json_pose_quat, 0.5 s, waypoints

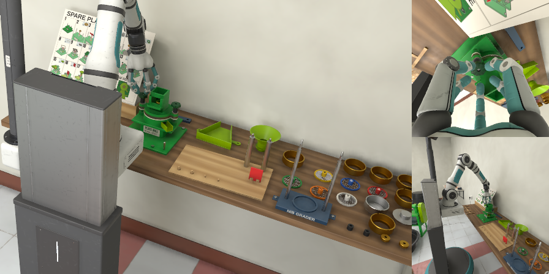R 540 75 176, 1 -21 -98, -10 -97 20, 41, tips 0 -29 146, 26 -9 146, 16 23 146, -17 23 147, -26 -9 146. Base. Camera -1106 -655 1119, 82 22 -53, 34 -93 13
{"arm": {"position": [0.540, 0.075, 0.176], "rotation": [0.103, 0.993, -0.051, 0.011], "gripper": 0.041, "thumb": [0.000, -0.029, 0.146], "index": [0.026, -0.009, 0.146], "middle": [0.016, 0.023, 0.146], "ring": [-0.017, 0.023, 0.147], "little": [-0.026, -0.009, 0.146]}, "base": [0.000, 0.000, 0.000]}

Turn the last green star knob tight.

{"arm": {"position": [0.540, 0.075, 0.172], "rotation": [0.125, 0.864, 0.485, -0.057], "gripper": 0.043, "index": [0.027, -0.009, 0.147], "middle": [0.017, 0.024, 0.146], "ring": [-0.017, 0.024, 0.147], "little": [-0.027, -0.009, 0.146]}}
